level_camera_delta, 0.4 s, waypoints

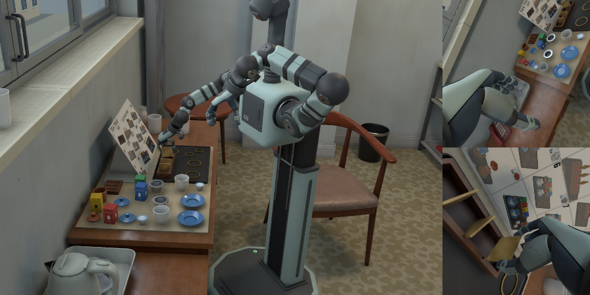R -228 960 2023, 12 96 26, -99 13 0, 34, tips 12 8 104, 13 71 105, 6 38 52, -9 36 47. L 37 536 1352, 17 98 -6, 92 -18 -35, 70, tips 13 2 105, 17 -81 105, 3 -81 105, -11 -81 102. Base. Camera 1678, 2 42 91, 100 -4 0

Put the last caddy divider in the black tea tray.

R501501498500500500485t501517498i502483498m500500500r500500500 L500500500500500500501t500501500i500500500m500500500r500500500 B500500500
